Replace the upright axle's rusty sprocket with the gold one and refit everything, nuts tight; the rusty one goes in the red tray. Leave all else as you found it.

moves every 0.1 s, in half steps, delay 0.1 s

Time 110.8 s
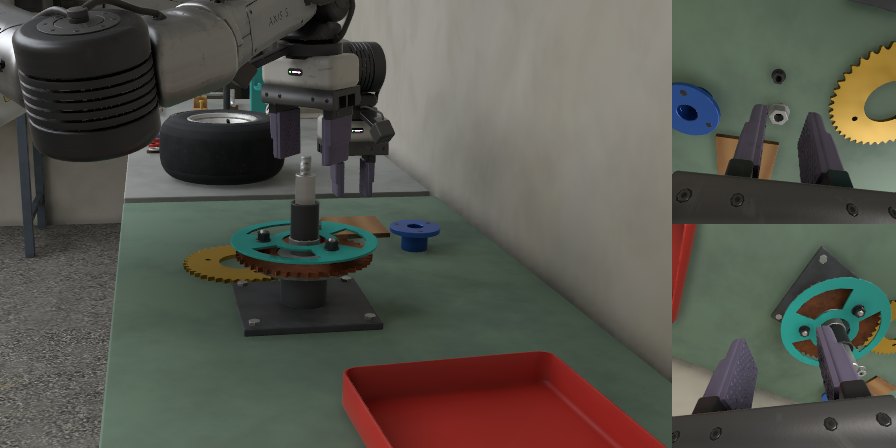C515 R494549500503600502427501569045e456520427 L509573574501600497400501495030e469519646

R458532563502590498500e525522532 L503454492504562502500
R456534563502588498500 L499470494502544500500
R456534563502586498500 L500482496502526500500
R460532558502584498500 L500492498502512500500
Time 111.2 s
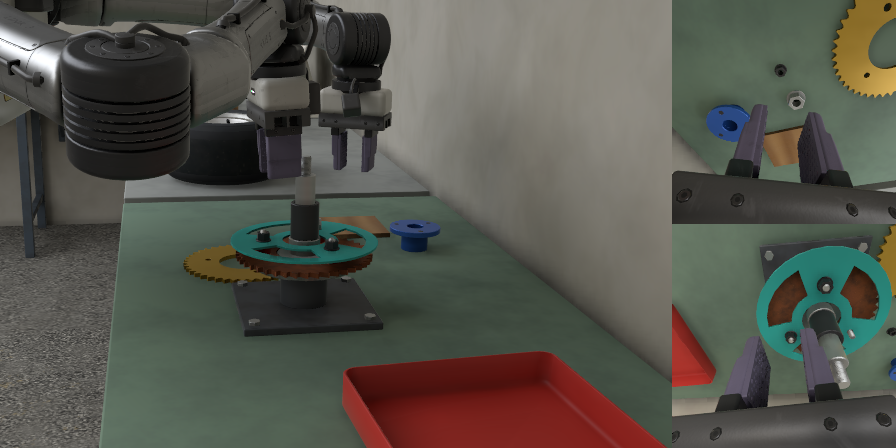C515 R485557514506600500485501599030e463526436 L509565572500600500405500530030e471514644

R465532552502576498500e529508543 L500496500500504500500
R472544539500558500500e522504534
R483554526500538500500
R491548511502520500500
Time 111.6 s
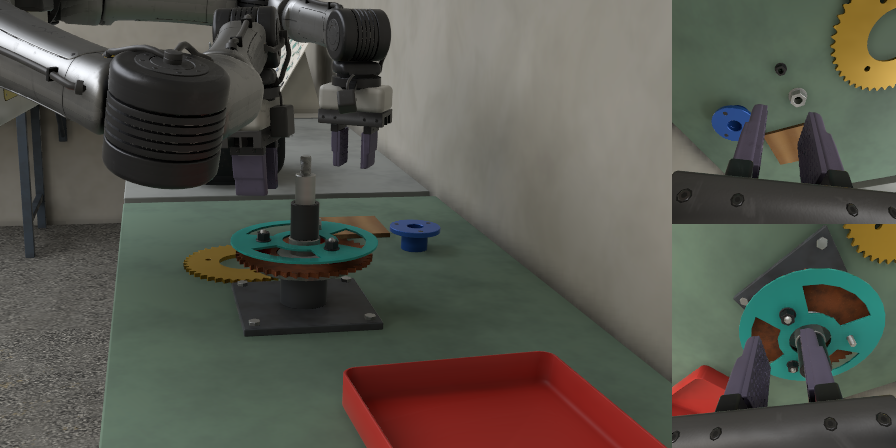C515 R479566523507600497530501595030e467530443 L510565572500600500405500532030e471514644

R496532502
R500518500
hold
R500502500
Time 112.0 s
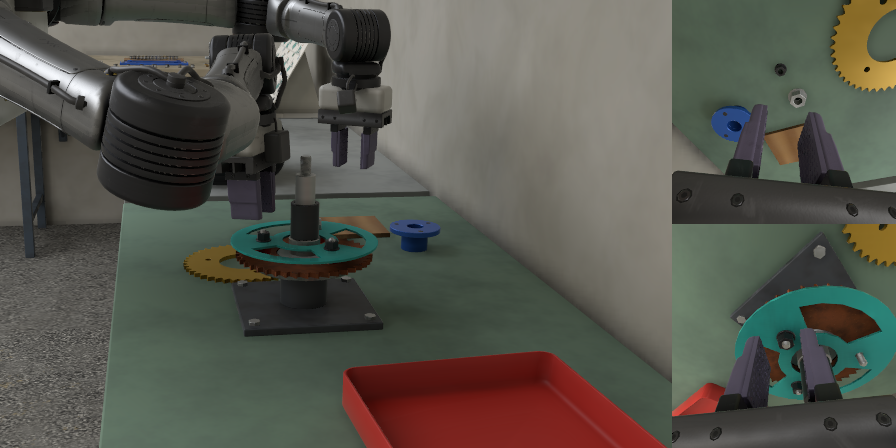C515 R478571523507600498532500595030e466533443 L510565572500600500405500532030e471514644

hold
hold
hold
R502514500498502500500
R502530500
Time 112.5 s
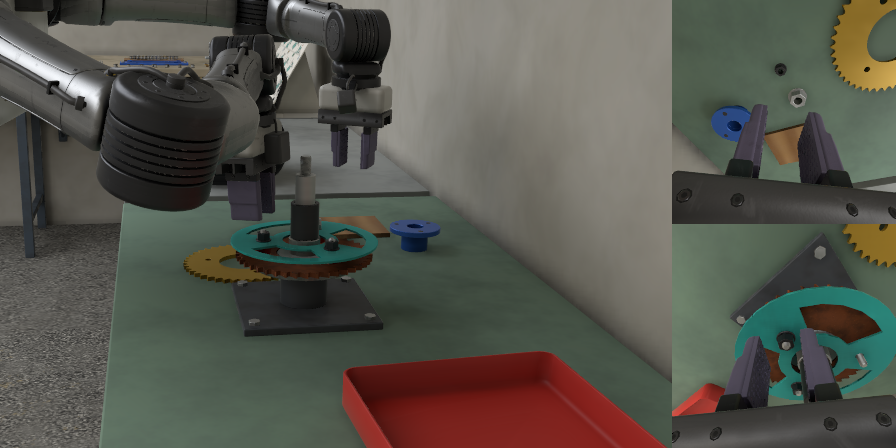C515 R478572523507600498532500595030e466534443 L510565572500600500405500532030e471514644

R500534500500502500500
R500526500500502500478
R502514500
R502504500
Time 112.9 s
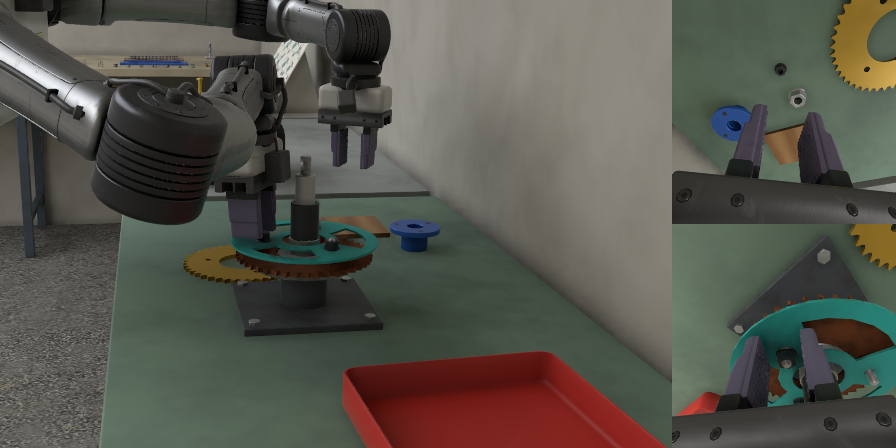C515 R478578523506600497534501594030e465537444 L509565572500600500405500532030e471514644

hold
hold
hold
hold
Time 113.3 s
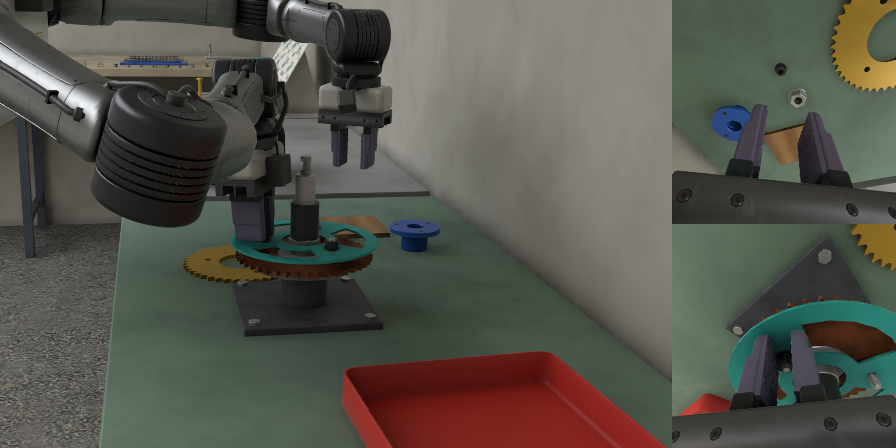C515 R479578523506600497534501594015e465537443 L509565572500600500405500532030e471514644

hold
R500500500500498500500
R500500498500486500500
R500500496500470500500
R499500494500442500500
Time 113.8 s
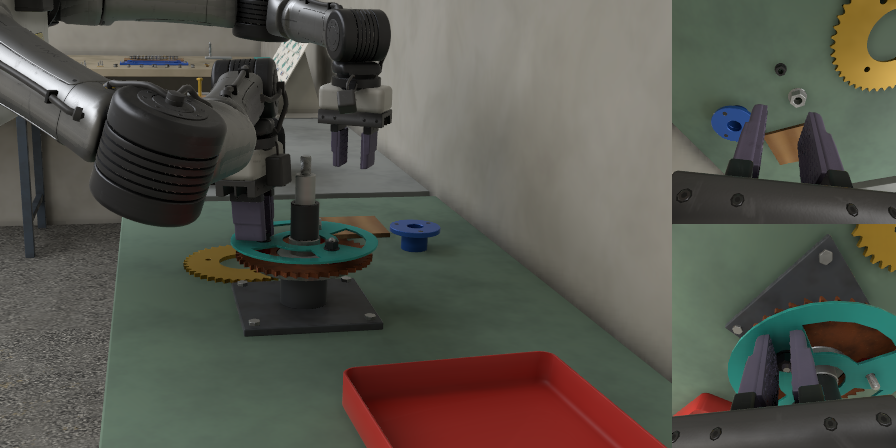C515 R479578523507600498527500596014e465536443 L509565572500600500405500532030e471514644

R499500492500416500500
R501500490500406500500e494476479
R503500490500404500500e496470480
R505500491500404500500
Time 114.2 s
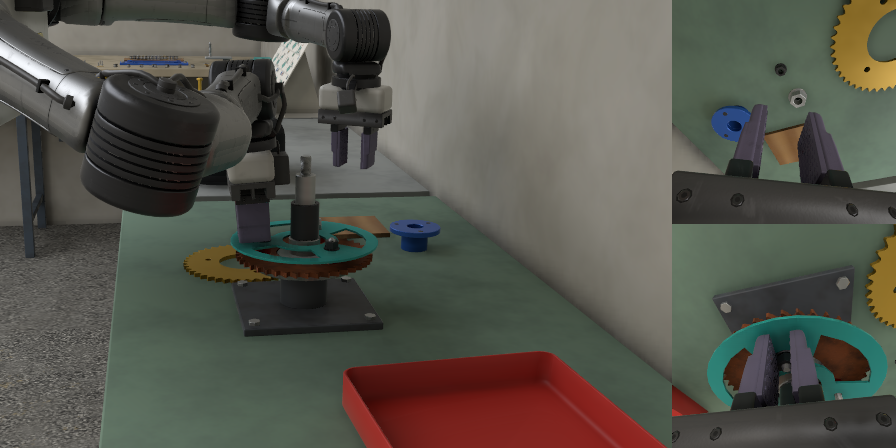C515 R479578521507600502465500594014e463531439 L509565572500600500405500532030e471514644

R505500491500404500500
R507500493500404500500
R508500495500412500500
R506500495500446500500
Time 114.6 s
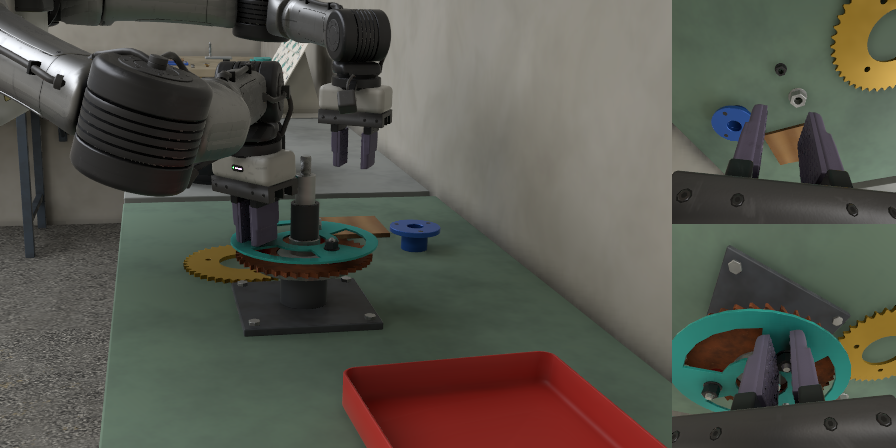C515 R480578519503600506412500547014e463528436 L510565572500600500405500532030e471514644

R502500498500480500500
hold
hold
R500500498500500500510
